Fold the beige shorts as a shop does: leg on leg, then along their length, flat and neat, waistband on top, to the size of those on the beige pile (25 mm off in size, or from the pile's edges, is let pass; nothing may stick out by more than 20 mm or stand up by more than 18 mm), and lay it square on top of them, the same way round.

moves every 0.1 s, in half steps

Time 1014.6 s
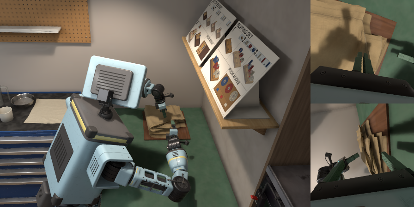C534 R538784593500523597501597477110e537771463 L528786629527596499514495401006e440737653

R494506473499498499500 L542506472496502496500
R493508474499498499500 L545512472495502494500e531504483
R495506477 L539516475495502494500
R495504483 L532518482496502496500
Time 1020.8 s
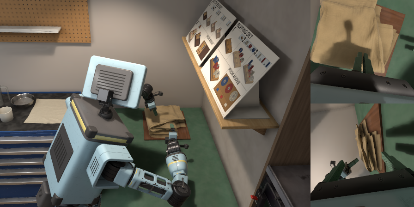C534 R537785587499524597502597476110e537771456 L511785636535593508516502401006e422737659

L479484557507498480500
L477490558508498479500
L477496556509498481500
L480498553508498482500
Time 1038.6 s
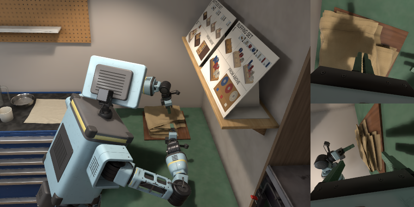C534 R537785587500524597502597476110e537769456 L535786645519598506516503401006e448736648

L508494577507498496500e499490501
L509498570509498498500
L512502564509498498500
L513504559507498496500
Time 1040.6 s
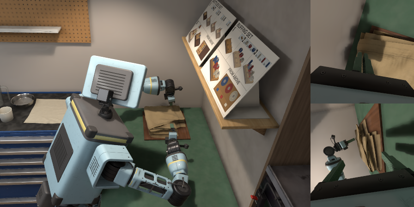C534 R537785587500524597502597476110e537769456 L539793677512594532520529406006e458738640

L500526500
L500522500
L500518500
L500516500
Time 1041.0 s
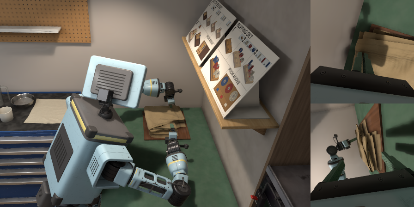C534 R537785587500524597502597476110e537769456 L539797677512594532520529407006e459740640

L500514500
L500508500
hold
hold
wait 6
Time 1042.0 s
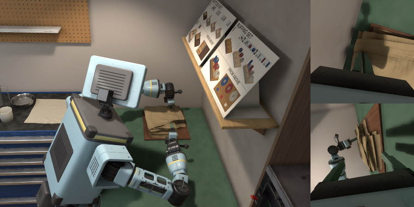C534 R537785587500524597502597476110e537769456 L539799677512594532520529407006e459741640

L500486500
L497470500
L494462500e493474507
L487464498
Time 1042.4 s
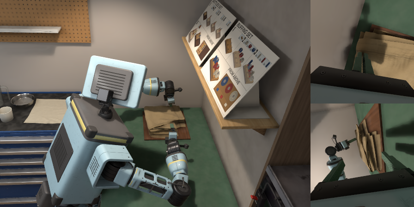C534 R537785587500524597502597476110e537770456 L539793677512594532520529406006e458738641

L472468496497500500500
L452478495
L442496493496502498500
L442510493494502500500
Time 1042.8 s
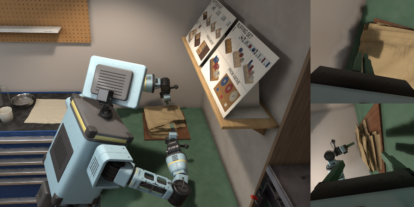C534 R537785587499524597502597476110e537770456 L530789676513594530520527406006e447735649

L459524494
L479532495
L493534498
L496532501e499506501
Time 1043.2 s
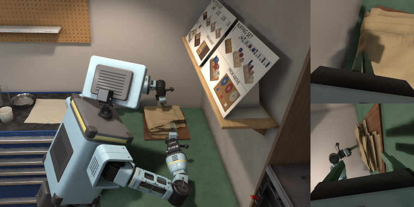C534 R537785587500524597502597476110e537770456 L524795675513595528520526405006e441738653

L499526501
L500516500
L501508499
hold
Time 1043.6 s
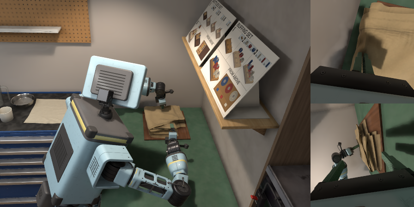C534 R537785587500524597502597476110e537770456 L524798675513595529520526405006e441739653

hold
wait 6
L500486500
L497470500
L494462500
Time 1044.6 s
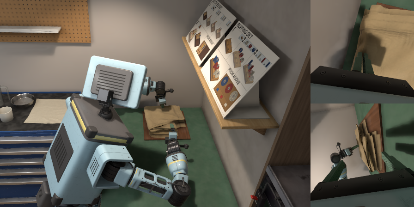C534 R537785587500524597502597476110e537770456 L524795675513595528520526405006e441737653

L487462498
L469470496499500499500
L451478493
L441494491497500500500
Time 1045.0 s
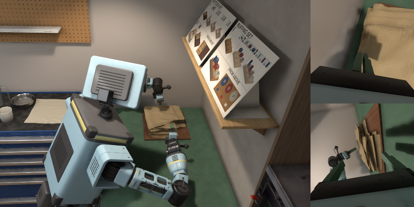C534 R537785587499524597502597476110e537770456 L517789674513595528520525405006e433735656

L441510491
L458524495e463504512
L479530498e478506506
L492534497e491510502
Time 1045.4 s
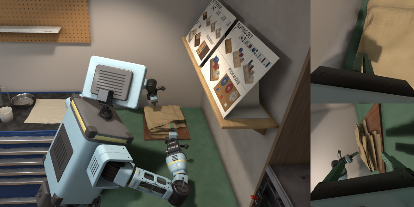C534 R537785587499524597502597476110e537770456 L508792673513595527520524405006e425736659

L496534498e496514501
L500524500e497508500
L500518500
hold
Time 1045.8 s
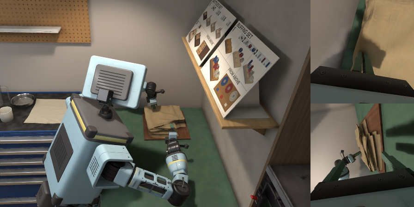C534 R537785587500524597502597476110e537769456 L508798673513595527520524405006e424738659

hold
hold
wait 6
L500504500
L500506500
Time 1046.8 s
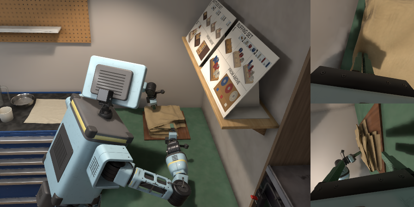C534 R537785587500524597502597476110e537770456 L508799673513595527520524405006e424738659

hold
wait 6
L499492501
L499476501
L497466500
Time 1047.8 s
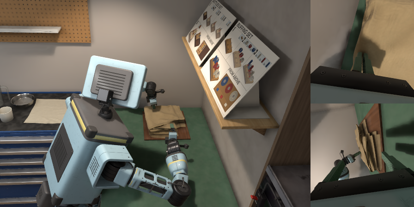C534 R537785587500524597502597476110e537770456 L507796673513595527520524405006e424737659

L490462498
L475466496497500500500
L462476494496502498500
L452494492496502498500
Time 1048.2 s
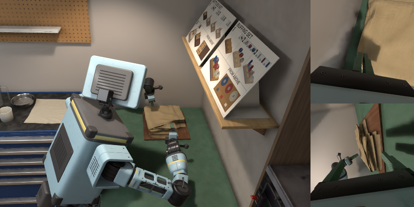C534 R537785587499524597502597476110e537769456 L503789672514596525519523405006e419735660

L451512491494500500500
L465524494
L485532498e483504502
L496534498
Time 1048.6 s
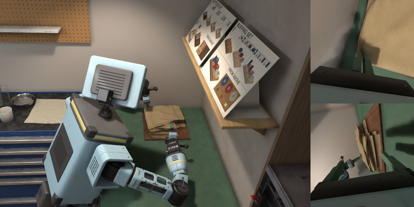C534 R537785587500524597502597476110e537770456 L495794670514596523520520404006e411737661

L499530499
L499524501
L500518500
hold
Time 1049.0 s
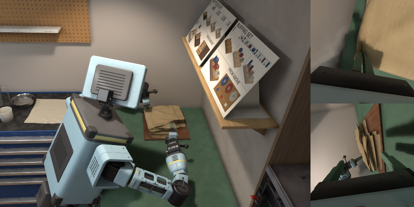C534 R537785587500524597502597476110e537770456 L495798670514596523520520404006e411738661

L500508500
hold
hold
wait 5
L501492499
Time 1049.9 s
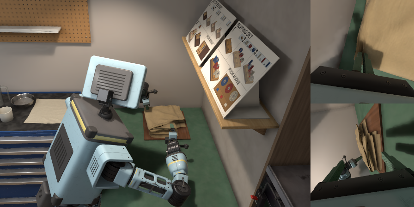C534 R537785587500524597502597476110e537770456 L495798670514596524520521404006e411738661

L501476499
L504462499
L509458498
L521462500
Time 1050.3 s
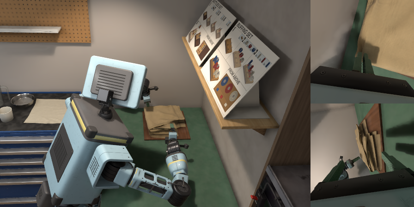C534 R537785587500524597502597476110e537770456 L496790670514596523519520404006e412736661

L537474505503500500500
L559480509504500502500e560482489
L575484511504500502500
L577490511506500500500
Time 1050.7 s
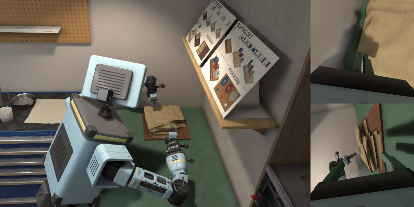C534 R537785587500524597502597476110e537769456 L510786672513596525519523405006e424733659

L572500511506498500500
L567498512
L563500513503500500500
L556502511504500499500
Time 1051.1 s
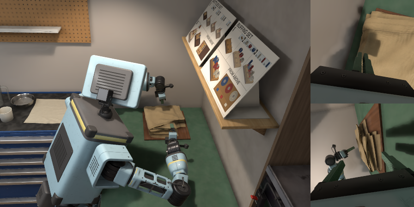C534 R537785587500524597502597476110e537769456 L524786675512595528520525405006e439734653

L549504509504500499500
L541504509503500500500
L532504509
L518502505
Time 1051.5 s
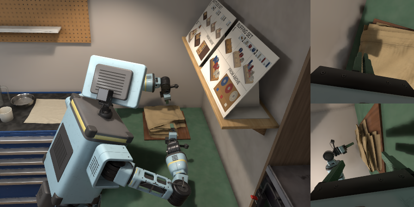C534 R537785587500524597502597476110e537769456 L532787676512595529520527406006e449735647

hold
L500500500
hold
L500502500
L500506500
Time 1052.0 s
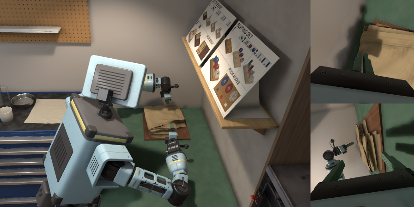C534 R537785587500524597502597476110e537769456 L532787676513595529520527406006e450735647

L500512503503500500500
L500516503
L500520503
L500522500e499506501
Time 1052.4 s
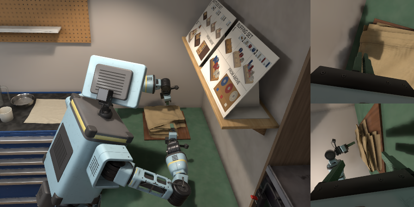C534 R537785587500524597502597476110e537769456 L532791677513594531520528406006e450737647

L500524500e503502500
L500522500
L501518499
L500520500
